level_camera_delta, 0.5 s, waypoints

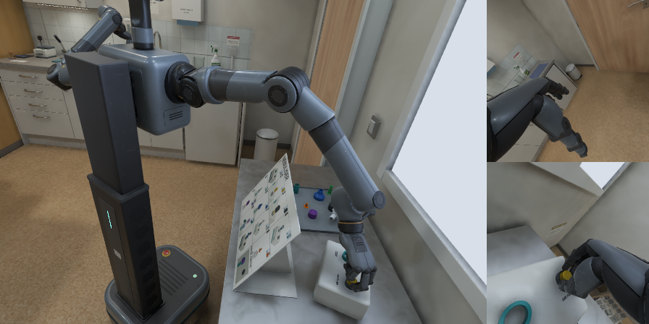R 359 614 459, -2 100 -2, 21 -2 -98, 19, tips 16 29 124, 25 64 124, 6 65 124, -14 43 56. L -536 263 1434, 0 100 0, -59 0 -81, 96, tips 17 13 122, 29 -106 123, 6 -107 125, -18 -107 121. Base. Camera 1526, 4 50 86, 100 -8 0

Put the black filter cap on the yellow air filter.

R523466529500483500531t501484500i502517500m500515501r500498508 L501500499 B500500500
